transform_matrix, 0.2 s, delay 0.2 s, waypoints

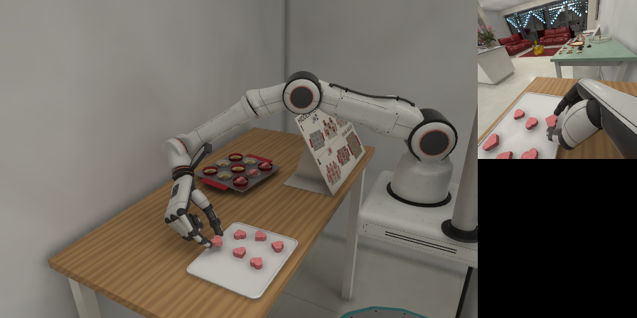R 531 377 914, -67 -4 -74, -3 100 -3, 17, tips 22 37 176, 22 90 178, 9 62 99, -14 57 88, -30 57 79. Base. Camera -13 1084 1558, 48 -77 -42, -86 -51 -4
matrix: -0.745 -0.027 -0.666 0.531 -0.001 0.999 -0.040 0.377 0.667 -0.029 -0.745 0.914; gripper: 0.017; thumb: 0.022 0.037 0.176; index: 0.022 0.090 0.178; middle: 0.009 0.062 0.099; ring: -0.014 0.057 0.088; little: -0.030 0.057 0.079
base: 0.000 0.000 0.000

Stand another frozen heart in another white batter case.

matrix: -0.625 0.154 -0.765 0.535 0.186 0.981 0.045 0.365 0.758 -0.114 -0.642 0.929; gripper: 0.002; thumb: 0.022 0.041 0.176; index: 0.022 0.086 0.177; middle: 0.009 0.062 0.097; ring: -0.015 0.058 0.086; little: -0.030 0.057 0.078
